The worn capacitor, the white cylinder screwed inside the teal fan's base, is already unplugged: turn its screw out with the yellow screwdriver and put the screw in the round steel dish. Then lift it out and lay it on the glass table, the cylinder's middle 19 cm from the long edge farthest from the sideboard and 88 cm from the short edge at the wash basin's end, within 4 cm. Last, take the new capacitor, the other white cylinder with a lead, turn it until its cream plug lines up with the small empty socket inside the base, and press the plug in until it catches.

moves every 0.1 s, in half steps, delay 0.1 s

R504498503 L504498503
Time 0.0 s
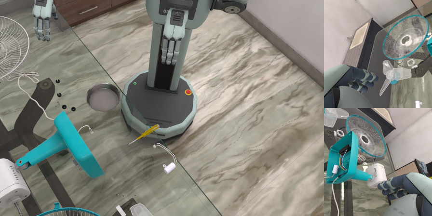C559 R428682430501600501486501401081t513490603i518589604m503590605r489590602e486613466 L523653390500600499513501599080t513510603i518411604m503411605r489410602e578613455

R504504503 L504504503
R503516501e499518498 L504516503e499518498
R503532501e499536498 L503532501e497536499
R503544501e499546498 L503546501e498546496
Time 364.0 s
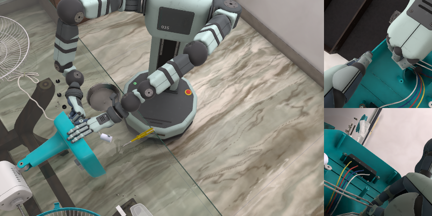C559 R440746368452530417580476445000t514539602i514546604m506538553r492536546e442678446 L461743359461587468575550544024t547413562i523380582m504373587r485377580e554696423

Rt507522488i509466476 Lm500501501
Ri509467477 Li500502503
Ri508467477 Lr500521519
Rt507523488i508468478 Li500502502m500500501
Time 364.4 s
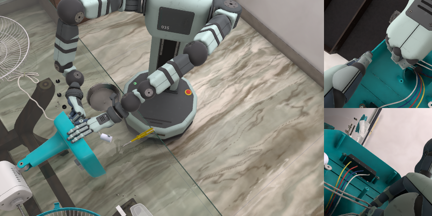C559 R441746367452530417580476445000t514537603i514545604m506538553r492536546e442678446 L461743359462587468575550544024t547413562i523380581m504373587r485377580e554696423

Rt507522488
R497502495
R495502494503500501500 Lm500501501
R493502495504500503500 Li499501502m500500501r501522518
R493502495504502503500 Li499500501
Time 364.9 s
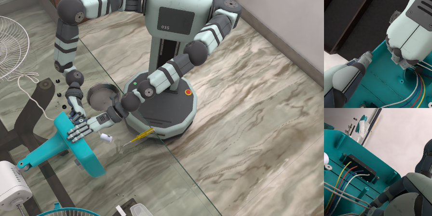C559 R441746367453530417580477445000t514536603i514544604m506538553r492536546e442678446 L461743359462587468575550544024t547413562i523381582m504371586r485377581e554696423

hold
Lr501520517
Li500504504m500503504
hold
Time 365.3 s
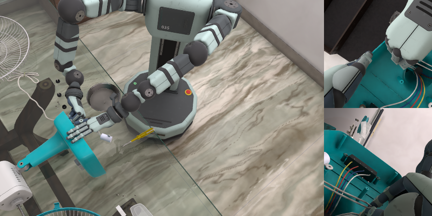C559 R441746367452531418580478445000t514537603i514544605m506538553r492536546e443677446 L461743359461586468575550544027t547413562i522378580m504369583r485379582e554696423

Rt506522489i508469478 Lm500504504
Li500501501
Lm500503502
Li500500501m500502502
hold
R492504493 Li500501501m500499500
R489504492 Li499503503m500499499
R488504490 Lm500499499
R488504488 Li500501501
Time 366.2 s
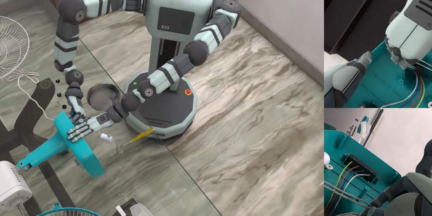C559 R441746367452531418580478445000t514537603i514544604m506538553r492536546e442677446 L461743359461587468575550544025t547413562i523379581m504372586r485378581e554696423

R485504487 Lr501522518
hold
R484504486
R481506485t503527484i506472482
R480506483
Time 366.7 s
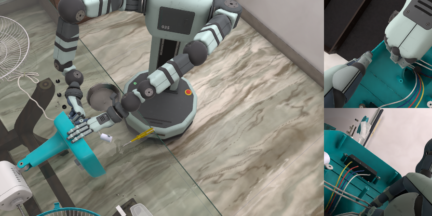C559 R440746367452531418580478445000t514537603i514544605m506538553r492536546e442677446 L461743359462587469575549544025t547413562i522379581m504371585r485378581e553696423

R480506483 Lr502523519
R482504482 Lr502522519
Li500502502m500501502
hold
hold
